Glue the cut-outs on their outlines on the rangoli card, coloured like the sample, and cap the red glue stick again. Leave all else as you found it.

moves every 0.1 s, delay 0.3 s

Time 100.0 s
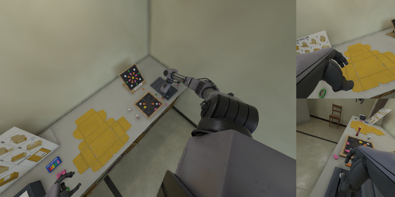C565 R546711357525594476419507441023t515520608i523572610m505543574r489540566l473537559e584625325 L406661207522594526577500436050t515486624i523421625m505421625r489459566l473462559e477641133 E440565

R500500500
hold
hold
hold
R501503499508500508500t500503500i500496500
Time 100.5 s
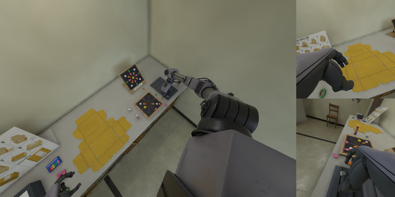C565 R547711358525593475419507442023t515520608i523572610m505543574r489540566l473537559e584625325 L406661207522594526577500436050t515486624i523421625m505421625r489459566l473462559e477641133 E440565

R502506498516500515500t500505500i499495500
R504508497517500517500i499495500
R501509498515500516500i499495500
R499509500510500510500i499495500
R501508500504500504500t500501500i499495500
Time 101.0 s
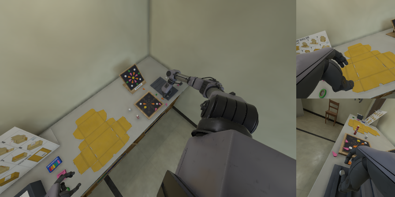C565 R547713358513599489418504443017t515523608i523569610m505543574r489540566l473537559e596619323 L406661207523594526577499436050t515486624i523421625m505421625r489459566l473462559e477641133 E440565

R500507500t500502500i499495500
R500504500t500503500i500495500
Rt500504500i500495500
Rt500504500i500495500
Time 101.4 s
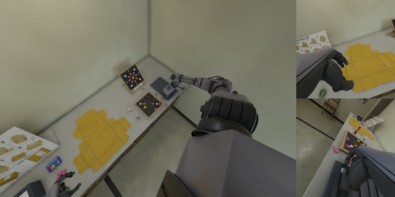C565 R547717358500600500418500443012t515526608i522563610m505543574r489540566l473537559e599618322 L406661207522594526577500436050t515486624i523421625m505421625r489459566l473462559e477641133 E440565

Rt500504500i500495500
Rt500501499i500498498
Rt501503498i500496497m500500498r500500498l500501498
Rt501506497i499494496m500500497r500500497l500500497
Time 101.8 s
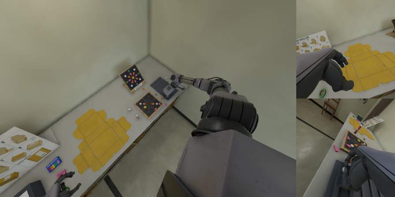C565 R547717358500600500418500443006t515529609i522558610m505543574r489540566l473537559e599618322 L406661207522594526577500436050t515486624i523421625m505421625r489459566l473462559e477641133 E440565

Rm500500497
Rt501508498i499493497m500500497r500500497l500500498
Rm500500497r500500497l500500498
R499499499m500500497l500500498
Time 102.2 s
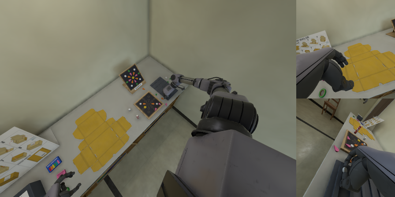C565 R547717358500600500418500443006t515529608i522557609m505543572r489541564l473538557e598618322 L406661207522594526577500436050t515486624i523421625m505421625r489459566l473462559e477641133 E440565

R496492497i499492496m500500497r500500497l500500498
R491485493
R479481484m500500497r500501497l500501498
R466482474
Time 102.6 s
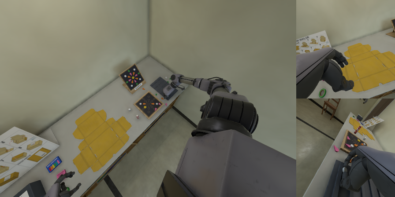C565 R546717358500600500418500443005t515530608i522557610m505543568r489541560l473537555e599617322 L406661207522594526577500436050t515486624i523421625m505421625r489459566l473462559e477641133 E440565

R457483467m500500497r500501498l500501498
R454483466
R454484465
R453485464m500501499r500501499l500501499
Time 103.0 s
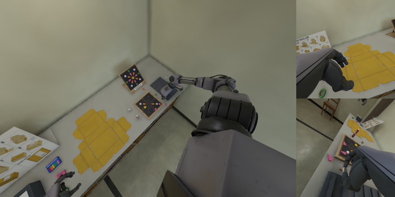C565 R536709349501600501418501443005t515530608i522557610m505543565r488541557l473538553e603615321 L406661207522594526577499436050t515486624i523421625m505421625r489459566l473462559e477641133 E440565

R453487465
R453488465
R452491464
R452493464
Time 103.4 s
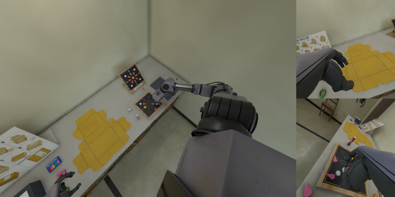C565 R516703334501600501418501443005t515530608i522557610m505544563r488542556l472539551e599627311 L406661207522594526577499436050t515486624i523421625m505421625r489459566l473462559e477641133 E440565

R451494464
R452495465
R457496467
R464498472
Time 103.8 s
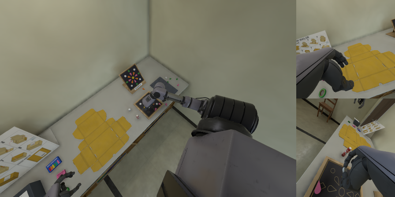C565 R496699319500600500418500443006t515530608i522557610m505544563r488543556l472540551e581646292 L406661207522594526577499436050t515486624i523421625m505421625r489459566l473462559e477641133 E440565

R476504482
R488509491
R497508497
R499504499
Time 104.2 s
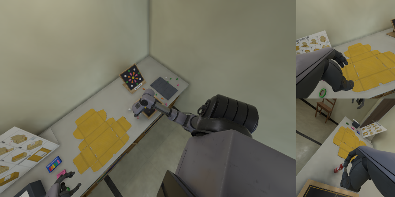C565 R479698306500600500418500443006t515530608i522557610m505544563r488543556l472540551e561652275 L406661207522594526577500436050t515486624i523421625m505421625r489459566l473462559e477641133 E440565

hold
hold
R501497500
R502494501
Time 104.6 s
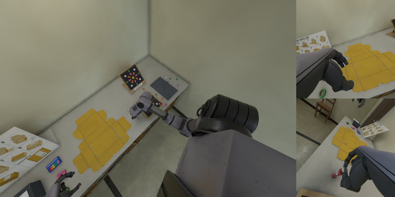C565 R477700305500600500418500443006t515530608i522557610m505544563r488543556l472540551e560653273 L406661207522594526577500436050t515486624i523421625m505421625r489459566l473462559e477641133 E440565

R507493504
R515494509
R529502516
R540514521
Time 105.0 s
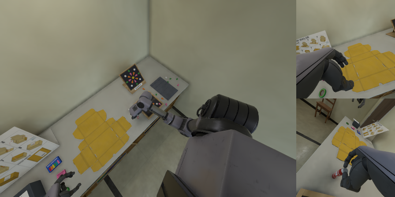C565 R478699305500600500418500443006t515530609i522556610m505544563r488543556l472540551e561653274 L406661207522594526577500436050t515486624i523421625m505421625r489459566l473462559e477641133 E440565

R542525522
R538531520
R527528514
R516519508
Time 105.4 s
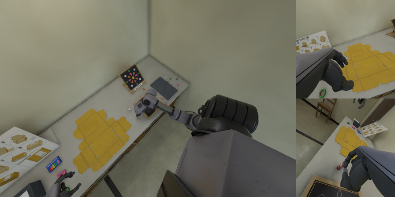C565 R491702312501600501418501443006t515530609i522556610m505544563r488543556l472540551e578648286 L406661207523594526577499436050t515486624i523421625m505421625r489459566l473462559e477641133 E440565

R507510504
hold
R501501500
hold
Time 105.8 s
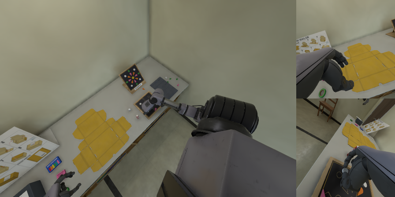C565 R501712317500600500418500443006t515530609i522556610m505544563r488543556l472540551e584645290 L406661207522594526577500436050t515486624i523421625m505421625r489459566l473462559e477641133 E440565

hold
hold
R501503500
R502507500500501500500
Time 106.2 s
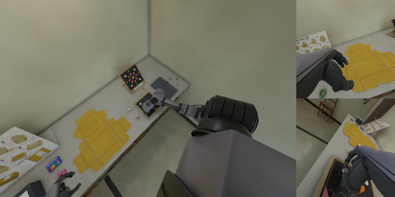C565 R501712318500600500418500443006t515530609i522556610m505544563r488543556l472540551e584645290 L406661207522594526577499436050t515486624i523421625m505421625r489459566l473462559e477641133 E440565

R502509500
R501509500
R500507500
R500505500t503508497m500501500l500501500
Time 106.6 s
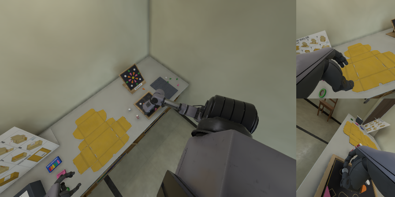C565 R502715318500600500417500444006t515530609i522556610m505544563r488543556l472540551e584645289 L406661207522594526577499436050t515486624i523421625m505421625r489459566l473462559e477641133 E440565

hold
hold
Rt502506498i500494496
Rt501502500i500498499
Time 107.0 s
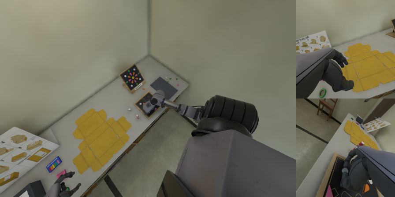C565 R502716318500600500417500444006t515530608i522556610m505545563r488543556l472540551e583646289 L406661207522594526577500436050t515486624i523421625m505421625r489459566l473462559e477641133 E440565

R500500500t500499500i500501500
hold
R500498500t500498500i500501500
R500495500i500502500
R498489502500499500500t500497500i501505500m500499503r500499502l500499502
R494485507500496500500t500495500i501509500m500499506r500499505l500499504
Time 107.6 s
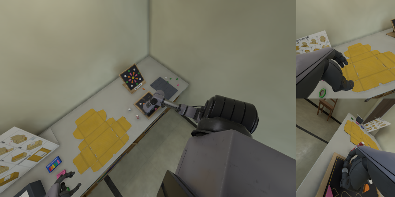C565 R502716318500600500417500444007t515529608i522557610m505545563r488543556l472540551e583646289 L406661207522594526577499436050t515486624i523421625m505421625r489459566l473462559e477641133 E440565

R485487518500492500500t500492501i501511499r500499506l500499504
R478492527499488500500t500490501i501511499m500500506r500499505l500499505
R479497525499489500500t500491500i501509499m500500505r500499505l500499504
R485500517500493500500t500496499m500499505r500499504l500499504
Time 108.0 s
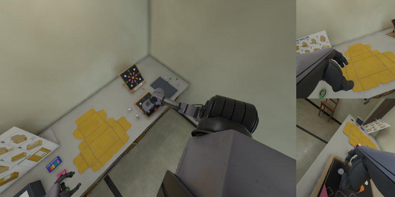C565 R499711321500600501421501439016t515524609i523566610m505544568r488542560l472539554e581645293 L406661207522594526577499436050t515486624i523421625m505421625r489459566l473462559e477641133 E440565

R494502507500496500500i500503500l500499502
R498501502t500502500
Rr500500501
hold
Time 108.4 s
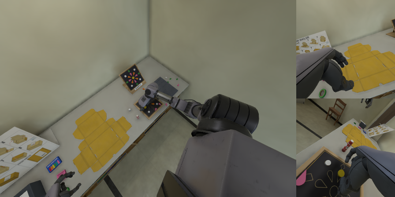C565 R493711328500600500428500430028t515516608i523575609m505543574r489540565l473538559e569646299 L406661207522594526577500436050t515486624i523421625m505421625r489459566l473462559e477641133 E440565

hold
R500505500t501504500i500497501
R500510500t500506500i499495501
R500512500i499495500
R500510500i500494500
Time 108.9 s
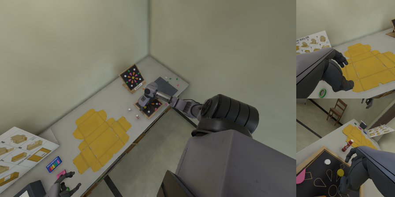C565 R492711329500600500429500430026t515518609i523575609m505543574r489540566l473538559e569646299 L406661207522594526577500436050t515486624i523421625m505421625r489459566l473462559e477641133 E440565

R500507501i499494500
R500504501t500501500
Rt500502500i499494500
Rt500503500i499494500
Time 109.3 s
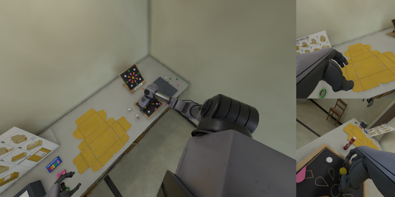C565 R492716329500600500429500430017t515524609i523568610m505543574r489540566l473538559e567647299 L406661207522594526577500436050t515486624i523421625m505421625r489459566l473462559e477641133 E440565

Rt500503500i499494500
Rt500504499i499494499
Ri499494499
Rt501501499i500498498
